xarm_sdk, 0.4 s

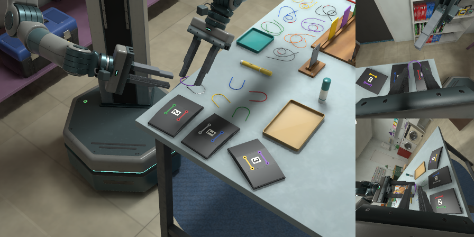R 588 269 204, -16 92 -37, 29 -31 -91, 21. L 540 336 175, 48 -38 -79, -59 -81 4, 46. Camera 1683 378 1159, -70 -5 -71, -6 100 -1
right.set_servo_cartesian([588.3, 269.4, 204.2, -112.0, -12.2, 14.8])
right.set_gripper_position(139)
left.set_servo_cartesian([540.2, 335.7, 175.1, 177.3, -37.6, -34.3])
left.set_gripper_position(308)

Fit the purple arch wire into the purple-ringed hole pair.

right.set_servo_cartesian([588.6, 270.8, 203.8, -112.0, -12.2, 14.8])
left.set_servo_cartesian([560.6, 327.8, 188.4, 180.2, -40.0, -47.8])
left.set_gripper_position(242)
